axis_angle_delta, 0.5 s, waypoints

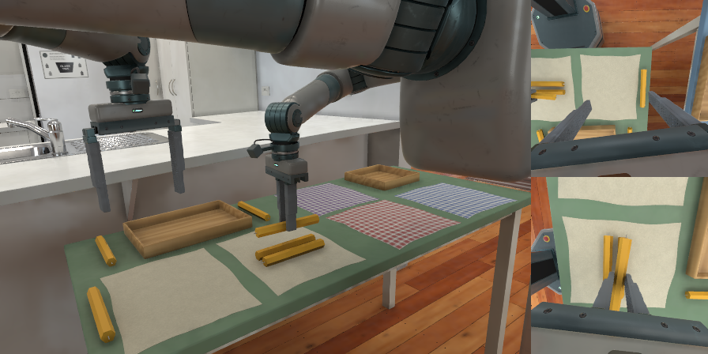R 451 49 74, -1 0 -100, 97 -24 0, 24. L 464 388 226, 0 0 -100, 0 100 0, 128. Base. Camera -165 616 413, 75 -61 -25, -64 -77 -5

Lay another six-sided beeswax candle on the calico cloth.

right position: -1.2 0.6 -2.4; rotation: 0.04 0.05 1.00 5.0; gripper: 1.9
left position: 0.0 0.0 0.0; rotation: 0.57 -0.81 0.12 0.1
